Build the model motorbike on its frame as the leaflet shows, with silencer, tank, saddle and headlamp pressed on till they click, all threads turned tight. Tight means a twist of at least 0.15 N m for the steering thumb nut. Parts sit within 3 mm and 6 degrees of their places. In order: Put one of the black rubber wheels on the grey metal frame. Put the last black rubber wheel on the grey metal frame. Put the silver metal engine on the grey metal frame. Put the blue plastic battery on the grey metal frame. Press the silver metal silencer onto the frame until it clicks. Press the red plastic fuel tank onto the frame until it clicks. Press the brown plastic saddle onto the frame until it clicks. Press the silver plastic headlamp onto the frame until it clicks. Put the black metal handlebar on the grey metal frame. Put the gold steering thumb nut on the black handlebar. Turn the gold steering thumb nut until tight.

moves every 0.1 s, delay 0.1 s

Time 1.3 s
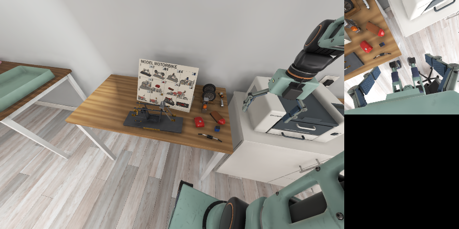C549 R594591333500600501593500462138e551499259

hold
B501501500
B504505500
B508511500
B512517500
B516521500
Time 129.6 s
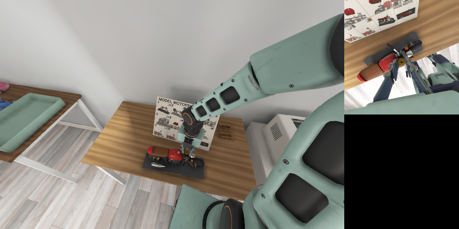C548 R519644318500600500582500443024e546502275

R501501500500558499500
R501501500500556499500
R501501500500549499500
R501501500500536499510
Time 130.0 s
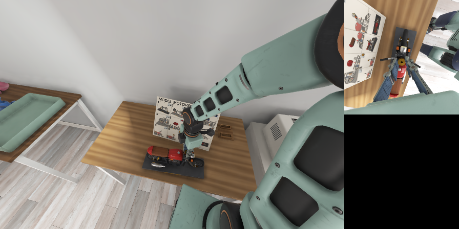C549 R519644318500600500514500401024e542502273

R501501500500506499500
R501501500500478500500
R500501500500458500500
R500500500500448500500e511502505
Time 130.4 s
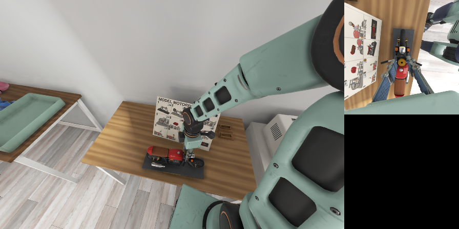C549 R520644318500600500544500410034e542502274

R500500500499445500500
R500500501500445501500
R499500501500443501500
R500500500500444500500
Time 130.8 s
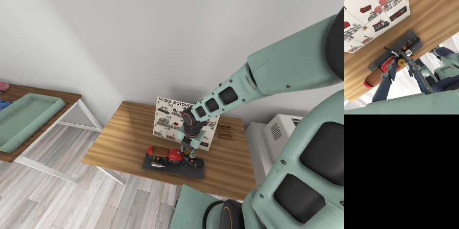C549 R520644318500600500593500464034e547503276

R500500500500445500500
R500500499499444500500
R499500500499443500500e518505507
R499500501500443501500
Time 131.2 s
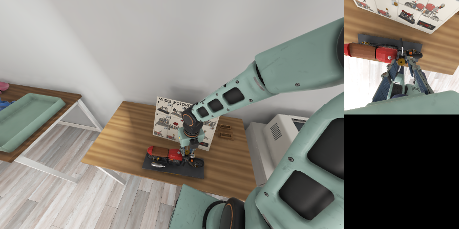C549 R519644318500600500588500547034e553504278

R500500500500445501500
R500500499500444500500
R500501499500444500500e523509510
R500501500500444500500
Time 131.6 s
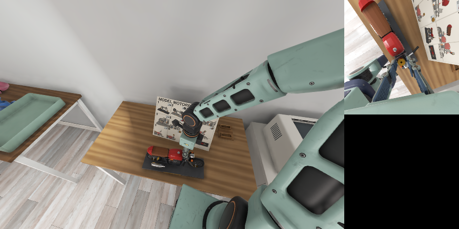C549 R519644318500600500523500597034e562507281

R500500500499444500500
R499500500499444500500
R500500500500444501500
R500500499500443501500e530519511
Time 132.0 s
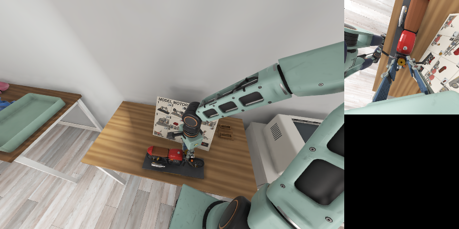C549 R519644318500600500441500581034e574513286

R500500499500445500500
R500500500500444500500
R501500500500445500500
R501500500500445500500
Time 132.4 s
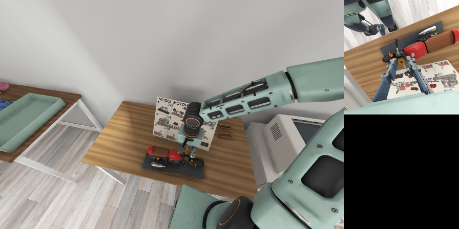C549 R520644318500600500400500509034e585522291

R500500500500444500500e523526512
R499500500499446501485
R500501500499454500500
R501501501500464500500
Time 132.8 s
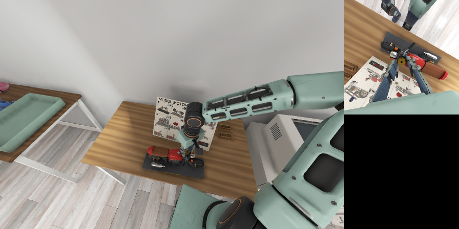C549 R519644318500600500423500436028e593533295

R500500500500480500500
R501500500500493500500
hold
hold
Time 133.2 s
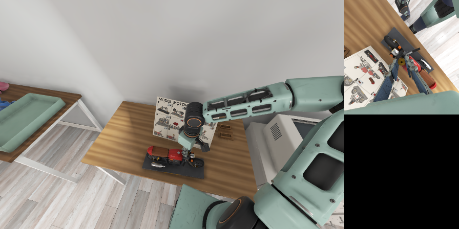C549 R520644318500600500437500423024e595535296

hold
hold
hold
R501500500500514500504
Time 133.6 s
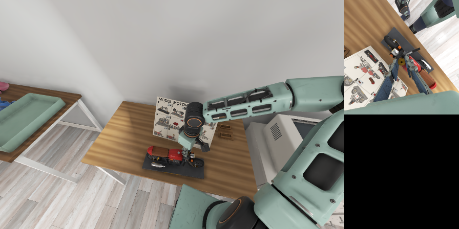C549 R520644318500600500437500423024e595535296

R501500500500530500500
R500500500500543499500
R500500500500551499500e483479492
R500500500500555499500
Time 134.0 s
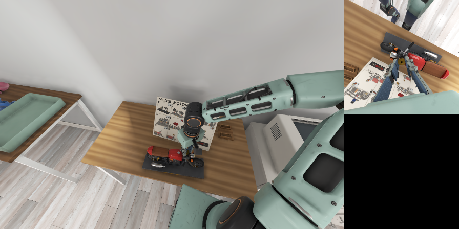C549 R519644318500600500402500482023e590528293

R500500500500556499500
R500500500500554499500
R500500500500555499500
R500500500500555499500e474480490
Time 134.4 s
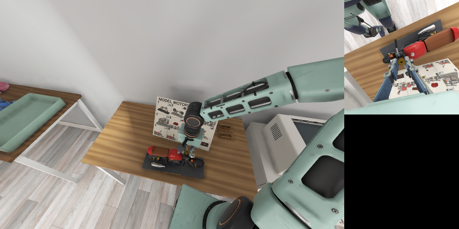C549 R519644318499600500415500552023e580517288

R500500500500555499500
R500500500500555499500
R500500500500555499500
R500500500500555499500
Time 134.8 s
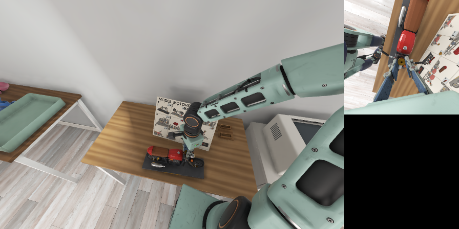C549 R519644318499600500482500598023e568510283

R500500501500555499500e476490493
R500500501500555499500
R500500501500554499500
R500500501500555499500
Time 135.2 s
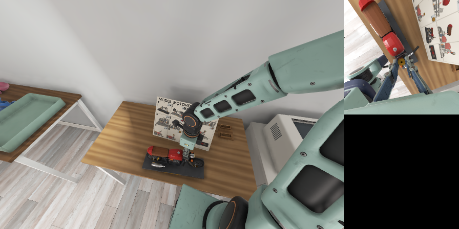C549 R519644318500600500561500579023e558505280

R500500501500555499500
R501500501500555499500
R501500501501554499500
R501500501501554499500
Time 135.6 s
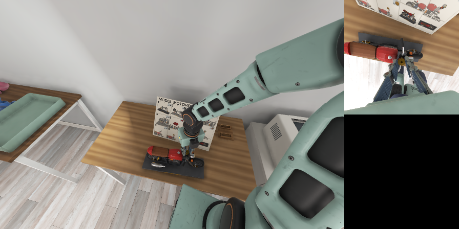C549 R519644318500600500600500508023e550503277

R501500501500555499500e490498496
R501500501500556499500
R501500501500556499500
R502500501500555499500
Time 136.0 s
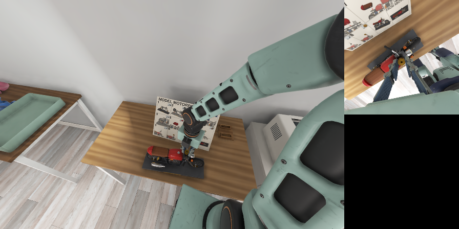C548 R519644318499600500572500431023e545502275

R502500500500552499500
R502500500500546498500
R502500500500532498510
R502500500500506499500
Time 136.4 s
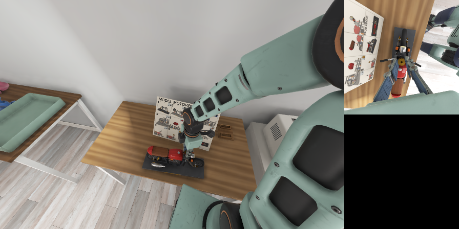C549 R520644318500600500514500401029e542502273

R501501500500478500500
R500501500500458500500
R499500500499448500500e511502505
R500500500499444500500
